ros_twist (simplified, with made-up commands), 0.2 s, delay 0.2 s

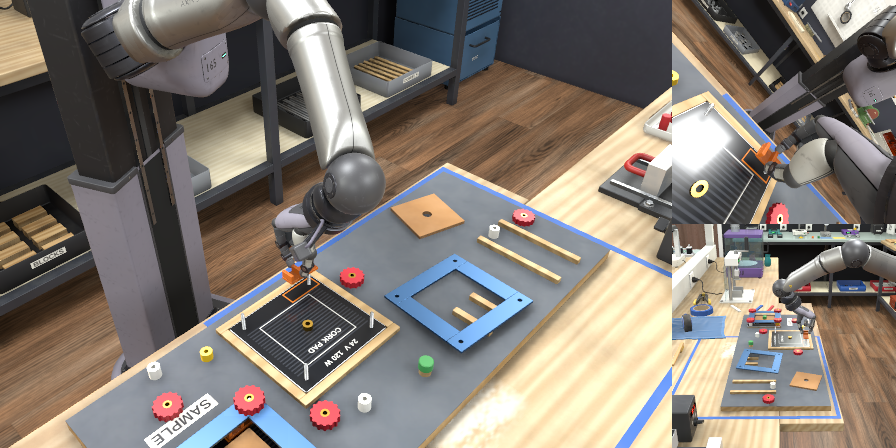R 408 -321 76, 0 1 -100, -91 42 0, 8, tips 13 23 104, 13 51 105, 5 38 53, -8 36 47. Camera 690 -921 660, -28 74 -61, 94 35 0

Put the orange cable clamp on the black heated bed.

twist: {linear: {x: 0.001, y: -0.001, z: -0.007}, angular: {x: 0.00, y: 0.00, z: 0.00}}
gripper: {position: 0.000}
thumb: {thumb_x: 0.000, thumb_y: 0.000, thumb_z: 0.000}
index: {index_x: 0.000, index_y: 0.000, index_z: 0.000}
middle: {middle_x: 0.000, middle_y: 0.000, middle_z: 0.000}
ring: {ring_x: 0.000, ring_y: 0.000, ring_z: 0.000}
